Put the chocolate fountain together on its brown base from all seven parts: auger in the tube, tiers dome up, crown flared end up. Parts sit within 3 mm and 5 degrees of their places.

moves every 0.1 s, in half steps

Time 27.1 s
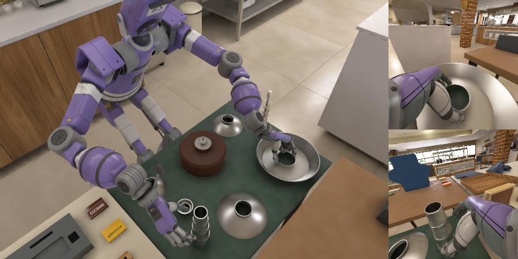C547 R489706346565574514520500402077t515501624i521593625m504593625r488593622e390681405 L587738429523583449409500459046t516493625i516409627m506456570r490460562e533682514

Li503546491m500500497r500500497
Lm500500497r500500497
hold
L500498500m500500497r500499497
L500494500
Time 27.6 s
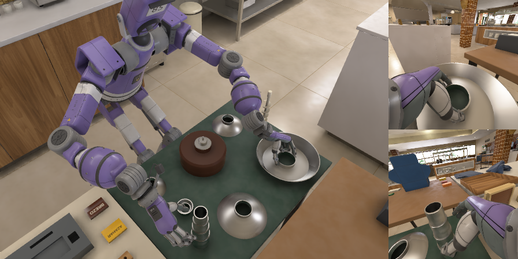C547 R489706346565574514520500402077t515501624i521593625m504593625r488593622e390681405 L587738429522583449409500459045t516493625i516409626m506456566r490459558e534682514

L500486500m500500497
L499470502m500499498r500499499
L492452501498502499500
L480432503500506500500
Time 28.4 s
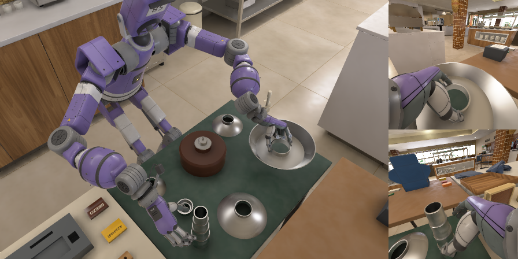C547 R489706346565574514520500402077t515501624i521593625m504593625r488593622e390681405 L575716430516583446404500472046t514493625i517409627m506455563r490457556e540671524

L415424508500538500500
L410426506499540502500t507456489i502546491
L410434506500538503500
L402440505502540501500
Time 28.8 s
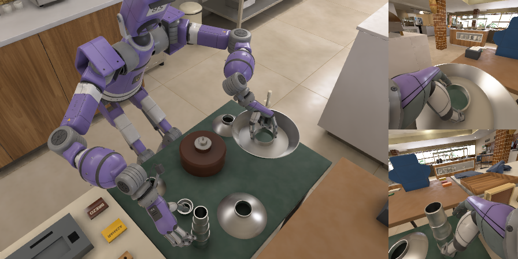C547 R489706346565574514520500402077t515501624i521593625m504593625r488593622e390681405 L557701432501583444400500498046t517493625i514409626m506455563r490457555e544665533

L398452507500540500500
L394460506500540500500
L394474506502538501500t502456490
L391482504499540502500
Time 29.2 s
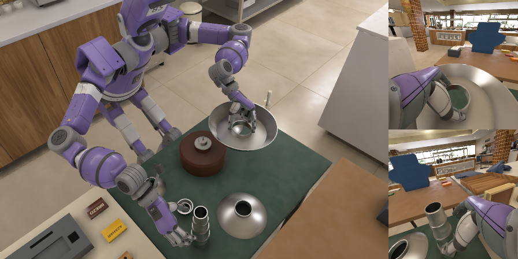C547 R489706346565574514520500402077t515501624i521593625m504593625r488593622e390681405 L535693433486583446403501526046t518493625i513409626m506455563r490457555e545661536

L390494506499538502500t501456490
L390504506500538500500e497498490
L395520505502532501500e496506482
L411544504502524501500e494522478
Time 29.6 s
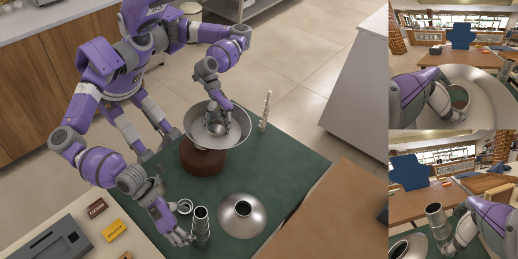C547 R489706346565574514520500402077t515501624i521593625m504593625r488593622e390680405 L512694434473583451413501549046t517493625i513409626m506455563r490457555e544661534

L434562504500516503500t501456490e495536484
L466562501499510502500
L490550500
L500530500
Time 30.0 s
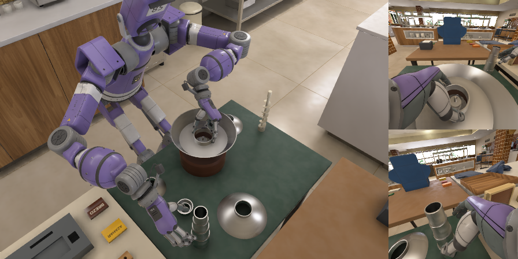C547 R489706346565574514520500402077t515501624i521593625m504593625r488593622e390680405 L503707435468583454417500556046t515493625i513409626m506455563r490457555e543669531

L500512500
hold
hold
L502498501
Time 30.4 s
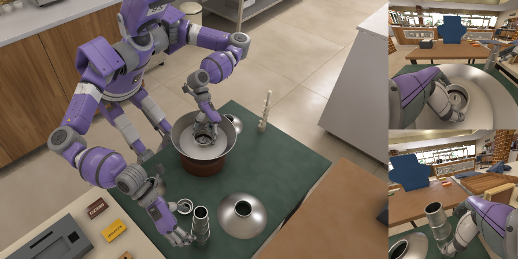C547 R489706346565574514520500402077t515501624i521593625m504593625r488593622e390680405 L503708435468583454417500556046t515493625i513409626m506455563r490457555e543670531

hold
hold
L500500500t502457490
L498504499498500499500
L497508500
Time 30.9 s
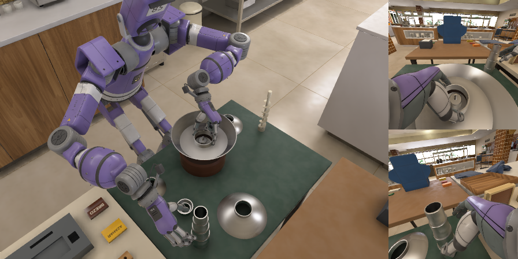C547 R489706346565574514520500402077t515501624i521593625m504593625r488593622e390680405 L503709434468583453417500556046t513493625i513409626m506455563r490457555e543670531

L497512500
L498512499
L498512499
L500518500
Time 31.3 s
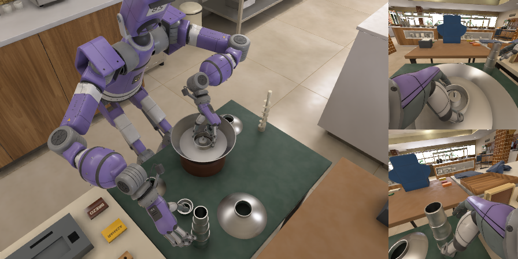C547 R489706346565574514520500402077t515501624i521593625m504593625r488593622e390680405 L503712434469583453417501556046t513493625i513409626m506455563r490457555e543672531

L499524502
L499524502
L500520500
L500512500
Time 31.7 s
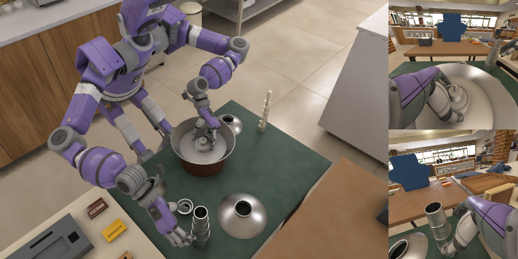C547 R489706346565574514520500402077t515501624i521593625m504593625r488593622e390680405 L502717434469582453417500556046t513493625i513409626m506455563r490457555e542675531

L502506501
hold
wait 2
L500498500500500500500
hold
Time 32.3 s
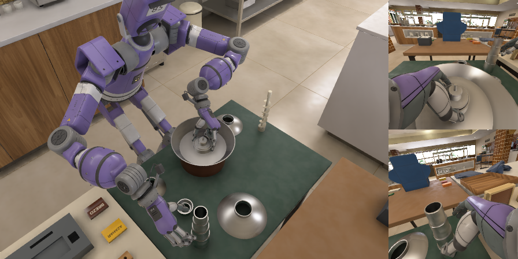C547 R489706346565574514520500402077t515501624i521593625m504593625r488593622e390680405 L502717434468583454418500557046t514493625i514409626m506455563r490457555e542676532

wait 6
L500500500t503468495i504534497
Lt501491500i501510501
Lt500501500i500499500
Li499499500
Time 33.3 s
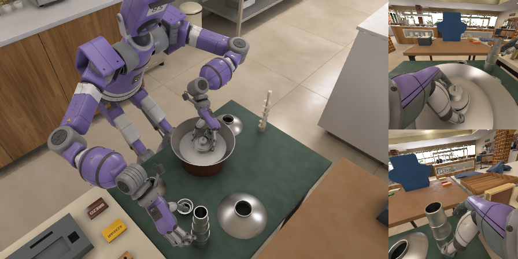C547 R489706346565574514520500402077t515501624i521593625m504593625r488593622e390680405 L503717434468582453417500556049t514496624i514407626m506455563r490457555e542676532

Lt500501500i499498500
Lt500501500i500498500
Lt500506499i500494499m500501502r500501502
Lt501511499i501492498m500501506r500501505
Lt501508500i501494499r500501506
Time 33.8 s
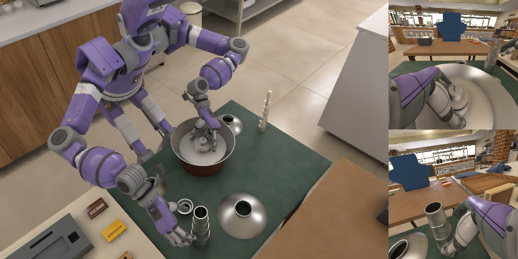C547 R489706346565574514520500402077t515501624i521593625m504593625r488593622e390680405 L502717434468582453417500557061t514504624i514399625m506456567r490458559e542676532

Li501498500m500500506r500501505
Li501502501m500500505r500501505
Lt500499500i500504501m500500504r500501504
Lm500500503
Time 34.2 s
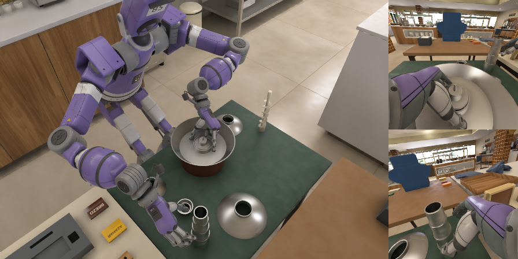C547 R489706346565574514520500402077t515501624i521593625m504593625r488593622e390680405 L502717434468582453417500557061t515505624i515401626m506456573r490459565e542676532

L502500501i500502500
L504496505498500499500
L505488509r500500501
L511476516
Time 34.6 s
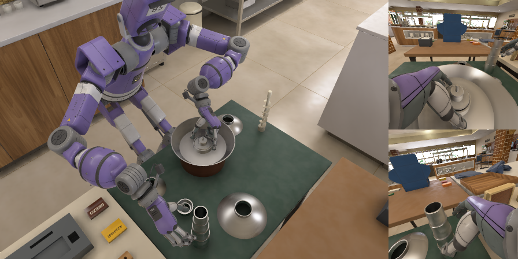C547 R489706346565574514520500402077t515501624i521593625m504593625r488593622e390680405 L503716436469582453417501556060t515505624i515402625m506456574r490459566e543675533

L518462529
L527456544
L540458566500498500500
L549468584500496500500
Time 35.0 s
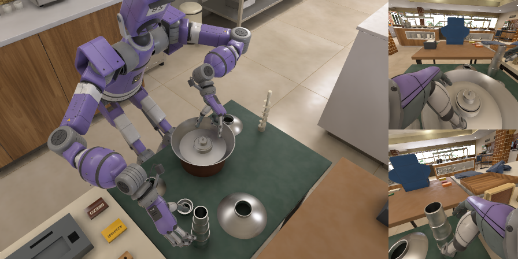C547 R489706346565574514520500402077t515501624i521593625m504593625r488593622e390680405 L510708446469582452417501556060t515505624i515402625m506456574r490459566e545670543

L553482594500492500500
L554498597499490502500e493486621
L555510596499488502500
L560514592499488502500
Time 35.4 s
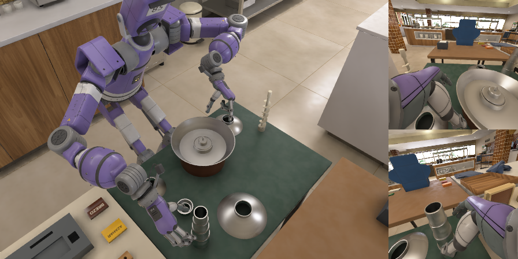C547 R489706346565574514520500402077t515501624i521593625m504593625r488593622e390680405 L521707466473582449413501549060t515505624i515402625m506456574r490459566e545667569

L567518587499486502500
L576518579499486502500
L586518569499486502500
L594518558499486502500
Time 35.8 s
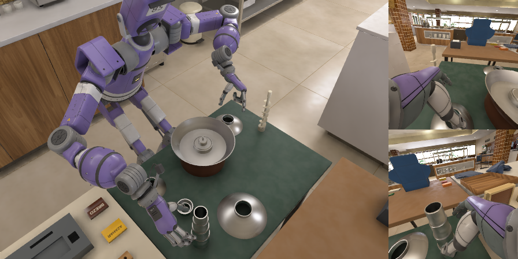C547 R489706346565574514520500402077t515501624i521593625m504593625r488593622e390680405 L538711481477581446408501540060t515505624i515402625m506456574r490459566e536667591

L600518544500486500500
L604516532500488500500
L607516525499488502500
L608518518499486502500
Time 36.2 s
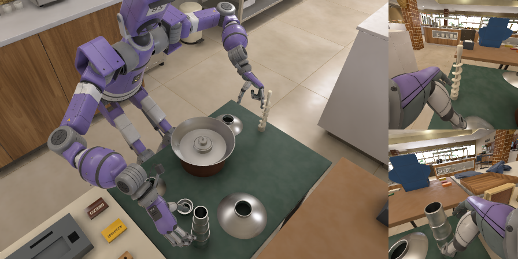C547 R489706346565574514520500402077t515501624i521593625m504593625r488593622e390680405 L559714488481580443405500532060t515505624i515402625m506456574r490459566e532666597

L601528507500488500500e513502480
L585540495498492499500e520504468
L553546483e521512463
L518544476500498500500
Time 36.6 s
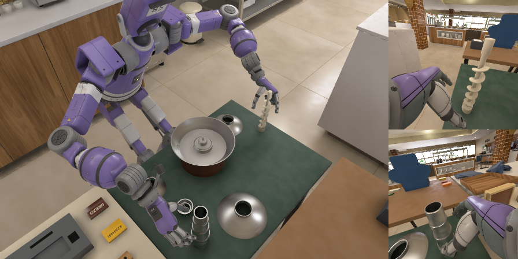C547 R489706346565574514520500402077t515501624i521593625m504593625r488593622e390681405 L574722486483580442404500528060t515505624i515402625m506456574r490459566e536667592

L500530480
L499514489
L498506496
hold
